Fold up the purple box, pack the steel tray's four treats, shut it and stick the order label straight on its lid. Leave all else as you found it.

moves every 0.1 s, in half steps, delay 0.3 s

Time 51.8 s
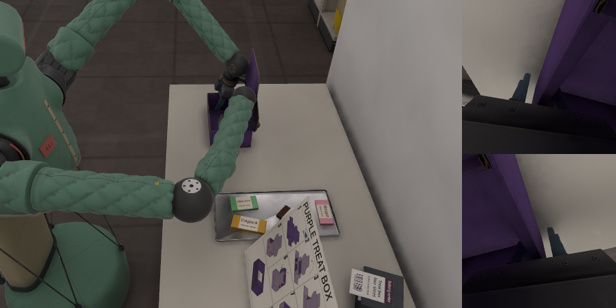C545 R504771535465593492508494400035e482713420 L499771594464593502509505401035e427653651

L499498498500500500500
hold
hold
R497502500
hold
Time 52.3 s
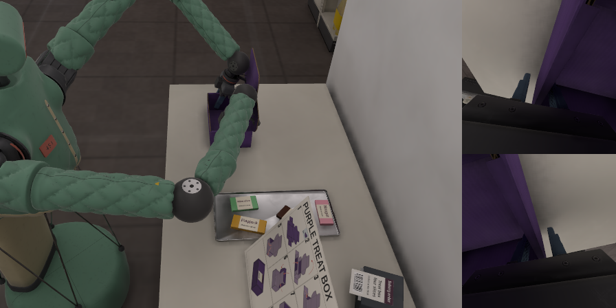C545 R503769535463593492509495401035e482712420 L499770593462593502508505400035e427652651

hold
hold
R496468498503502500500 L496468498497500500500
R492436499504502499500e501476502 L493436498
R492416499504502499500e500464503 L495416496497500500500e495496496
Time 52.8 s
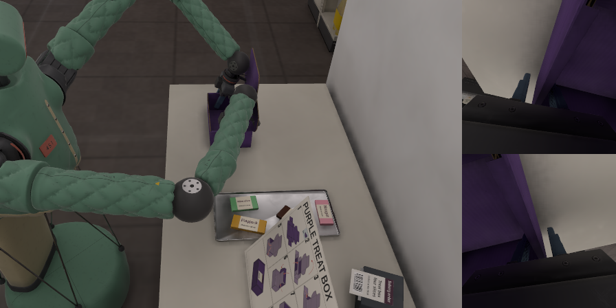C545 R503770535463593492509495401035e482713420 L499770593462593502508505400035e427652651

R490414497504500499500e500466503 L492410496496502498500e478488504
R477422480e499474488 L471414502496502498500
R455434462502502499531e494476459 L446422509495506496500
R439454438501504492500 L431432513487524487500
R433472418499508486500 L428438518480542478505
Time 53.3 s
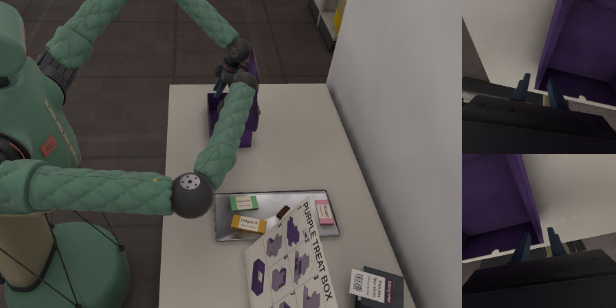C545 R501752535464593495508498400035e481703416 L497751593463593499507502400035e415648655

R450492397498510481500 L446438519475552471500
R479510385500510480500e470494389 L478440517474556470500
R516524377500510480500e464498389 L523444517474558470500
R546532383499510483500 L563446517474556470500
R569538390499510483500 L595450518472556471500
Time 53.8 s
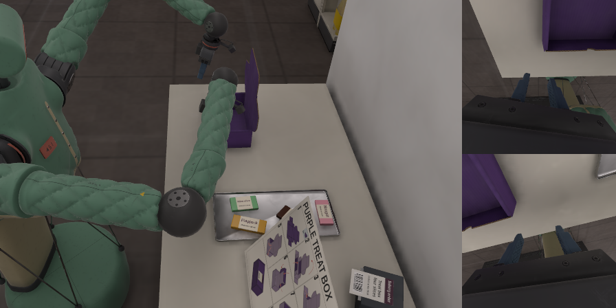C545 R488744514475597497502497400066e475697388 L482733598480598492473487405040e388665674

R581536402499508483500 L615452517472554471500
R585530411498508484500 L619456516474552470500
R589528413498508484500e479510460 L618458518475552468500
R590526407498508481500 L606460519474554467500
R586522405500508480500 L585466515471556466500
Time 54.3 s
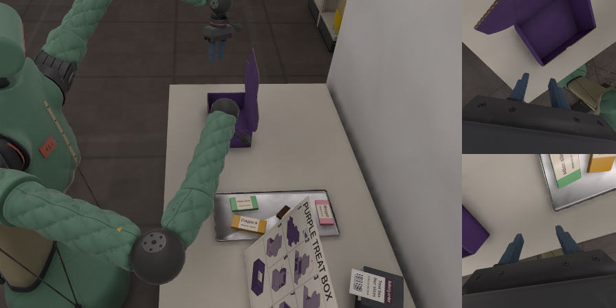C545 R504753485491600498492498400066e465700365 L504720602498596472426480436040e393668674

R573518395500510477500 L559480507473552468500
R555512389499512476500e458506439 L537494499476544473500
R524516403500510480500 L516500495487528483500
R499522430500506487500
R491520459499502493500
